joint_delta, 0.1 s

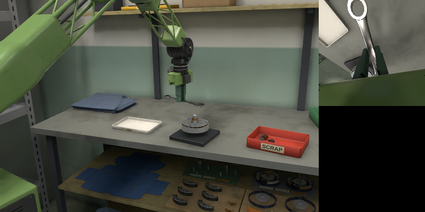R joints -2 54 80 0 47 100, 1005 33 100, -1 0 -100, 99 -14 -1, 17. Torso joints 725. Base. Camera -145 -722 511, 76 58 -30, 60 -80 -4

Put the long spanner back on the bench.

R502545403499552429483 B500500500
